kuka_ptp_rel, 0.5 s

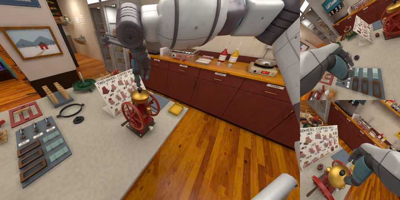R joints 148 44 -106 118 79 -98 111, 670 -170 369, -1 2 -100, 75 -66 -2, 60, tips 21 18 153, 34 98 154, 9 99 154. L joints 109 80 -66 109 96 -69 -3, 663 426 337, 1 0 -100, -85 53 0, 13, tips 22 -41 154, 34 -75 155, 9 -75 155. Torso joints 450. Base. Head -22 37. Camera 212 -31 600, 74 -30 -61, -38 -93 0

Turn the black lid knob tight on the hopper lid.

R: PTP_REL {A1 3.69, A2 9.62, A3 0.90, A4 0.28, A5 -0.14, A6 -1.67, A7 -10.30}
R: GRIP(60.6)
L: PTP_REL {A1 -0.13, A2 0.06, A3 -0.05, A4 -0.32, A5 0.20, A6 0.15, A7 -0.39}
L: GRIP(13.3)
